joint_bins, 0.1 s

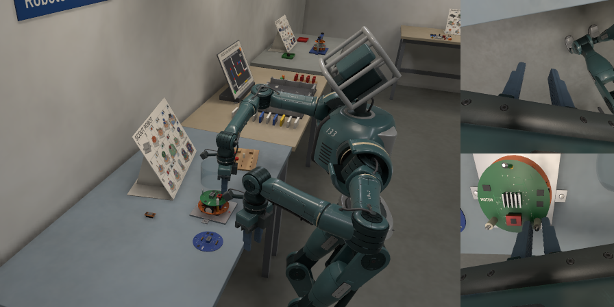R joints 96 15 -107 87 -84 75 71, 471 -22 931, 1 0 -100, 0 -100 0, 16. L joints 119 83 -113 119 -84 94 -2, 358 379 1022, -1 0 -100, -60 -80 1, 37. Torso joints 415. Base. Camera 379 1327 1819, 5 -88 -48, -100 -7 4

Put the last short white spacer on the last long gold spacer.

131 130 130 130 131 131 129 38 128 128 128 128 128 128 128 86 128 128 128 128
